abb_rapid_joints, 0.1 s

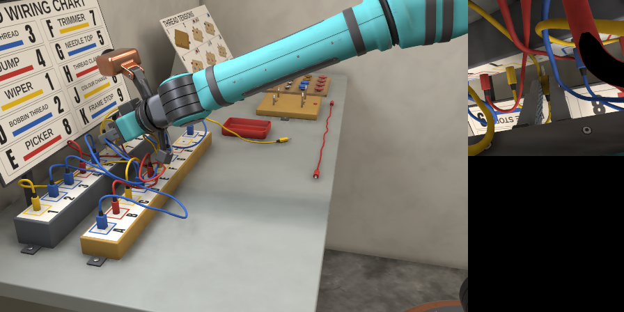R joints -8 7 107 -69 16 76, 886 61 91, 86 -14 -49, 15 99 0, 11. Base. Camera 359 843 455, 28 -87 -41, -95 -31 0
MoveAbsJ [-8.2,6.9,107.1,-68.8,16.2,76.3], vmax, fine, tool0;
g_MoveTo 10.8;
Set_base [0.0,0.0,0.0];

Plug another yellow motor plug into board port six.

MoveAbsJ [-8.2,6.9,107.9,-72.6,15.7,80.3], vmax, fine, tool0;
g_MoveTo 0.1;
Set_base [0.0,-0.2,0.0];
